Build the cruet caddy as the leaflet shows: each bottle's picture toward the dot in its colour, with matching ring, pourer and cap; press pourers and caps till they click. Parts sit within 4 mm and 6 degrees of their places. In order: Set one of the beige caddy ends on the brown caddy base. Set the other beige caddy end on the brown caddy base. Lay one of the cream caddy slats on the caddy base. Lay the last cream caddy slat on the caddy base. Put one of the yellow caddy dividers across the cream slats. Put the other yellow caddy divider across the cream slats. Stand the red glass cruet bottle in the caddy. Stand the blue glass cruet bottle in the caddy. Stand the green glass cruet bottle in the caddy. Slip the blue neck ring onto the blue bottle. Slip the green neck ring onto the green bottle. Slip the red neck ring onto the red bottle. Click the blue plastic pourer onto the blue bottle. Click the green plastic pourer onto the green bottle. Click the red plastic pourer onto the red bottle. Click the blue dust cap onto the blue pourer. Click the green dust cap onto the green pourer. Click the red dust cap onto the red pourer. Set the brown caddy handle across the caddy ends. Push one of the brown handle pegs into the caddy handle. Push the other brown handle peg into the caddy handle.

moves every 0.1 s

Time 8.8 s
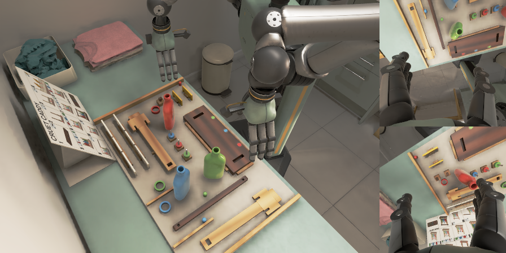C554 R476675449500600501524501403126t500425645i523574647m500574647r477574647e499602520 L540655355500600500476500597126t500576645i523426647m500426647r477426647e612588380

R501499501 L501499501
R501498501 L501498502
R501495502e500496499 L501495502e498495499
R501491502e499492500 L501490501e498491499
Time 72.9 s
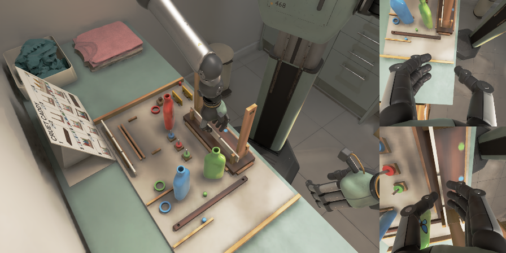C554 R521710402509599506586489551018t500481645i523517647m500517647r477516647e472604447 L584664319468583545580498560046t500533644i523469646m500469646r477468646e658584341

R500459502502523503500
R501455501502528503500e498475504
R500456501501530503500e500465504
R493459502501531503500e501460507
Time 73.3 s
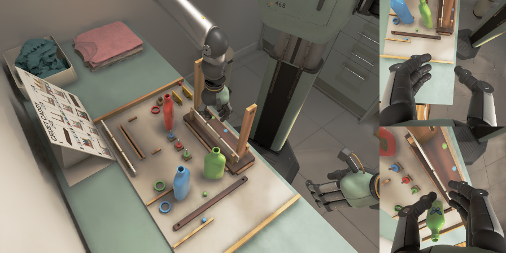C554 R521692402507600504599493513024t500478645i523520647m500520647r477519647e471592449 L584664319468583545580498560046t500533644i523469646m500469646r477468646e658584341

R484463503502531503500e499464512
R471469502501529502500e494477520
R459475502501526502500e493479524
R447480503501525502500e493480527
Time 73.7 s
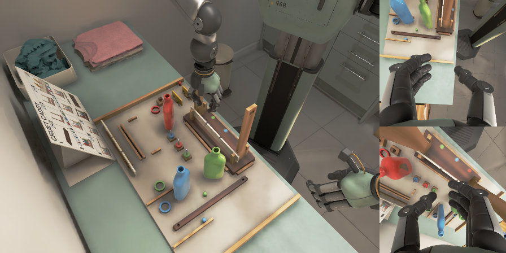C554 R510678403505600503595497470024t500478645i523520647m500520647r477519647e469580458 L584664319468583545580498560046t500533644i523469646m500469646r477468646e658584341

R441483503500525502500e492488528
R439485503500525502500e491495527
R440486503500524503500
R443492501500524503500
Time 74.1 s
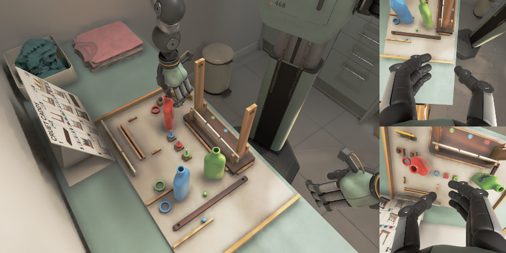C554 R483671403503600502577499437024t500478645i523520647m500520647r477519647e465576470 L584664319468583545580498560046t500533644i523469646m500469646r477468646e658584341

R446502500500525502500
R449514498499525502500
R453525496499526502500
R454534494499527503500e499520487
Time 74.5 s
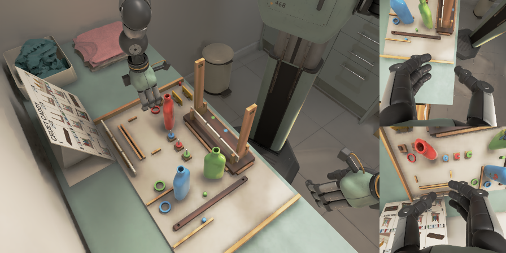C554 R461677402501600501548500412024t500478645i523520647m500520647r477519647e463582472 L584664319468583545580498560046t500533644i523469646m500469646r477468646e658584341

R454538491498528503500e500525483
R454536488498529502500e502531478
R453534488498530502500
R458532489497529502500
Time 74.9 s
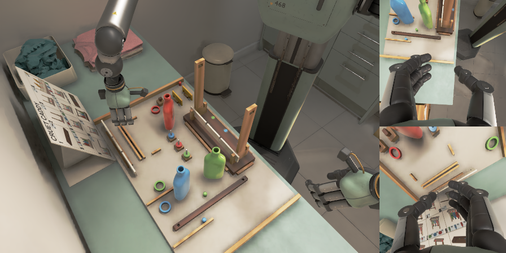C554 R440693398499600500505500400024t500478645i523520647m500520647r477519647e464593463 L584664319468583545580498560046t500533644i523469646m500469646r477468646e658584341

R465529490497530502500
R475527493497531502500
R485525495497531502500
R493524497497532502500
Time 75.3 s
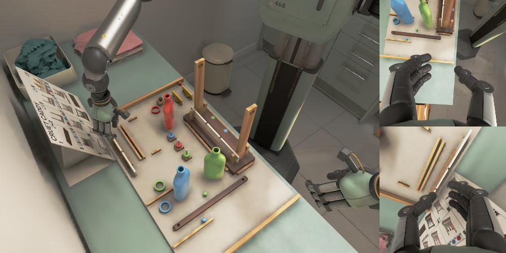C554 R427705395496600497459496409024t500478645i523520647m500520647r477519647e467605455 L584664319468583545580498560046t500533644i523469646m500469646r477468646e658584341

R499522500497532501500
R501519501497528501500
R501516502497524501500
R502512501497517500500
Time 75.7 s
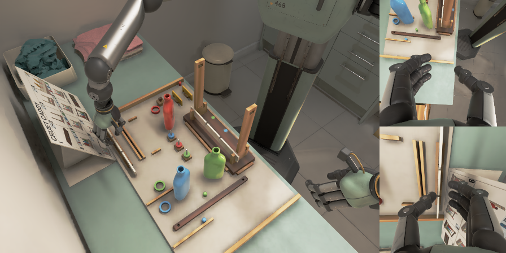C554 R427714394493600496425492434024t500478645i523520647m500520647r477519647e468613455 L584664319468583545580498560046t500533644i523469646m500469646r477468646e658584341

R501507501498511500500
R501502501
hold
R501499502500500500500
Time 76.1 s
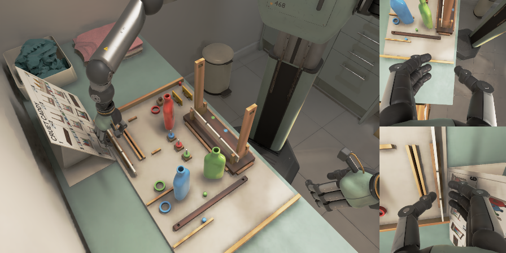C554 R427716394492600495419491442024t500478645i523520647m500520647r477519647e468615456 L584664319468583545580498560046t500533644i523469646m500469646r477468646e658584341

R501499502
R501500501t500501501i500497500m500497500r500497500
R502503501t500505501i500496500m500496500r500496500
R503508503500500499500t500507498i500496499m500496499r500495499
R504516503501500498500t500502500i500498500m500498500r500498500
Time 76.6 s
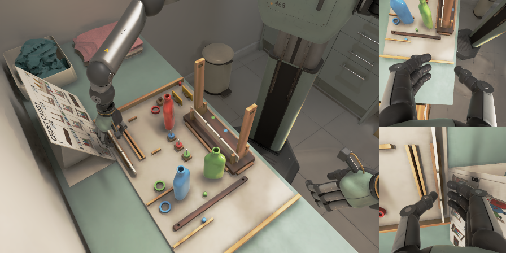C554 R427718394493600495419491442019t500480646i523517647m500517647r477517647e469616455 L584664319468583545580498560046t500533644i523469646m500469646r477468646e658584341

R504522503501501498500t500501500i500499500m500499500
R503522503501501499500
R502519503t500501500i500498500m500498500r500498500
R502513502t500505500i500495500m500495500r500494500e511510486
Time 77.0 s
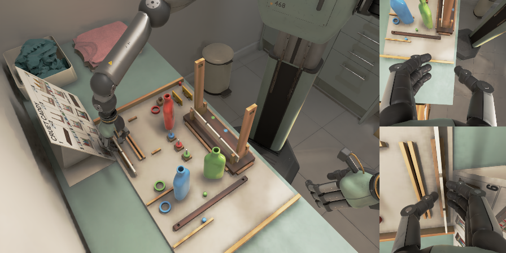C554 R428727395495600497418494443016t500482645i523516647m500516647r477516647e474623450 L584664319468583545580498560046t500533644i523469646m500469646r477468646e658584341

R502506502t500505500i500495500m500495500e508506489
R501501502500500500500t500505500i500495500m500495500r500494500e506504492
Rt500505500i500494500m500494500r500494500e505503494
Rt500505500i500495500m500494500r500494500
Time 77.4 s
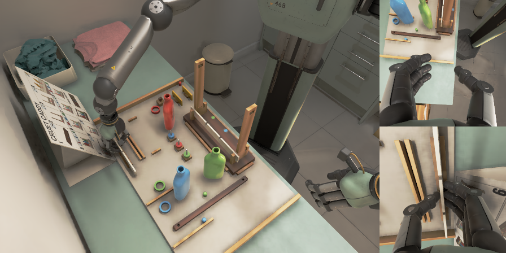C554 R428730395495600497418495443005t500487645i523510647m500510647r477509647e475624448 L584664319468583545580498560046t500533644i523469646m500469646r477468646e658584341

Rt500501500i500494500m500494500r500499499
Rt500511495i500495498m500495498r500493497
R502498503t500521488i500490494m500490494r500488493
R502494503t500529482i500486492m500486492r500483492
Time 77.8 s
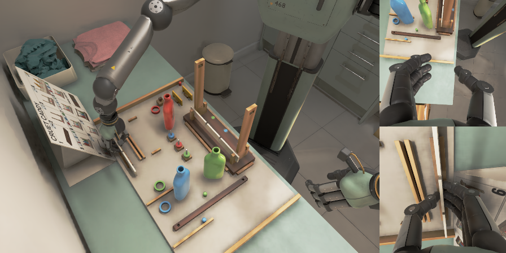C554 R428730395495600497418495443002t500488645i523507647m500508647r477508647e475624448 L584664319468583545580498560046t500533644i523469646m500469646r477468646e658584341

R501487502r500484492
R501480502t500527484i500486493m500485493
R502476503r500483492
R502479502i500485493
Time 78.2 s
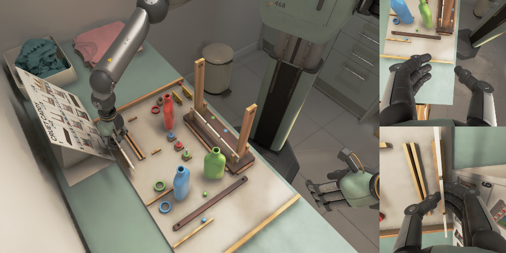C554 R428724395495600497418494443000t500490644i523507646m500507646r477507647e471619452 L584664319468583545580498560046t500533644i523469646m500469646r477468646e658584341

R501484502
R501491502
hold
hold
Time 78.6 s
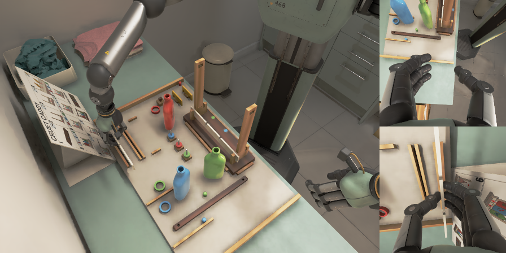C554 R428719395495600497418495443000t500490644i523507646m500507646r477507647e470616453 L584664319468583545580498560046t500533644i523469646m500469646r477468646e658584341

hold
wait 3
R502499502
hold
hold
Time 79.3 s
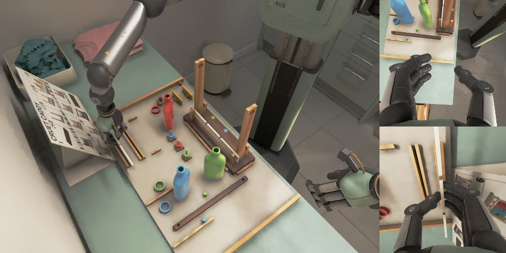C554 R428719395495600497418495443000t500490644i523507646m500507646r477507647e470616453 L584664319468583545580498560046t500533644i523469646m500469646r477468646e658584341

R501499502
hold
R504498502500498500500
R510497501500494500500
R520494501500489500500
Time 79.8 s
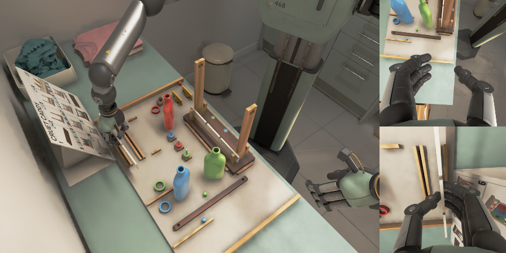C554 R431718395495600497422495438000t500490644i523507646m500507646r477507647e469616455 L584664319468583545580498560046t500533644i523469646m500469646r477468646e658584341

R530492501501483500500
R539489501502477500500
R547487500502472499500e496486506
R550486500502469499500e498484504
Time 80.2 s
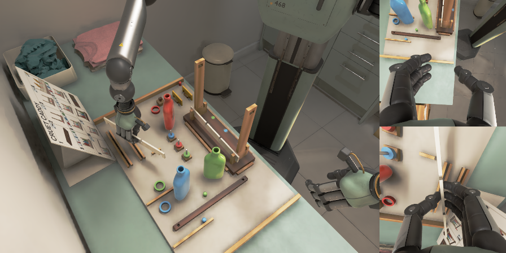C554 R448714394497600498450497414000t500490644i523507646m500507646r477507647e465610461 L584664319468583545580498560046t500533644i523469646m500469646r477468646e658584341

R551486499501469499500e499485500
R551487500501469499500
R551487501502469499500
R551487502502469499500
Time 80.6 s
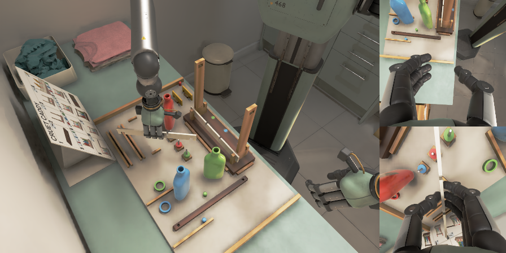C554 R471708394498600499495499400000t500490644i523507646m500507646r477507647e465604461 L584664319468583545580498560046t500533644i523469646m500469646r477468646e658584341

R550488504501469499500
R549490510501469498500
R547492516501469498500e502491495
R545495521501470499500
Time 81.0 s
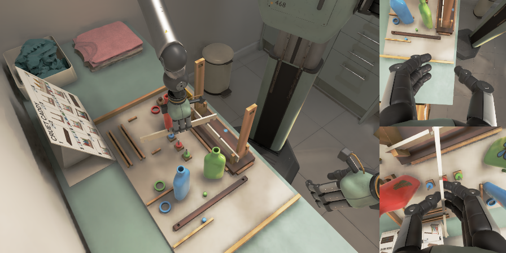C554 R492704398500600500542500409000t500490644i523507646m500507646r477507647e465601459 L584664319468583545580498560046t500533644i523469646m500469646r477468646e658584341

R545496526500469499500
R545497528500469498500
R545497528501469498500e503497493
R544497528501469498500e506498489
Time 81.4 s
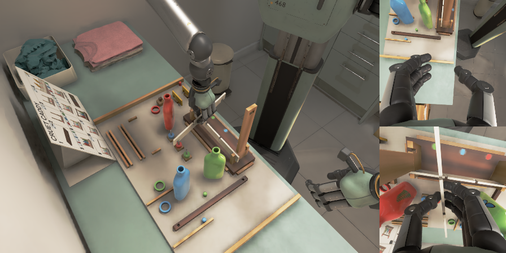C554 R512703410502600501579499438000t500490644i523507646m500507646r477507647e466599458 L584664319468583545580498560046t500533644i523469646m500469646r477468646e658584341

R544497528500469498500t500526485m500484492e507497487
R545497529500469498500e508499484
R545497528500470498500
R545498529500469498500
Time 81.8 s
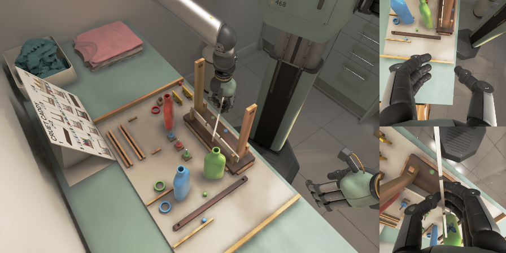C554 R532702422503600502598497481000t500490644i523507646m500507646r477507647e470599451 L584664319468583545580498560046t500533644i523469646m500469646r477468646e658584341

R543497527499469498500
R536496519499470498500
R526494508499469498500e515496480
R512494495499470498500e509492489
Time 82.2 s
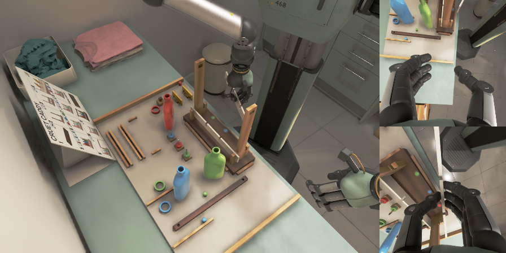C554 R545701427505600502597495522000t500490644i523507646m500507646r477507647e477599440 L584664319468583545580498560046t500533644i523469646m500469646r477468646e658584341

R498495482499473497500e501490500
R486498475500478498500e495493506
R478504473499484499500e494499508
R478509476499490499500
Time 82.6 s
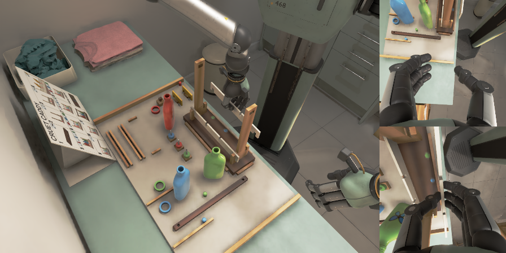C554 R540700417506600504584493554000t500490644i523507646m500507646r477507647e476597441 L584664319468583545580498560046t500533644i523469646m500469646r477468646e658584341

R480512483499495499500
R484512489
R489508493
R494505497
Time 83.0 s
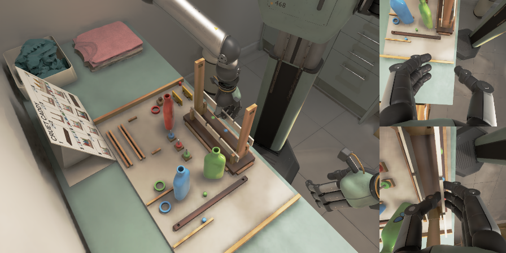C554 R533706411507600504581492557000t500490644i523507646m500507646r477507647e474599444 L584664319468583545580498560046t500533644i523469646m500469646r477468646e658584341

hold
hold
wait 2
R499499501
hold
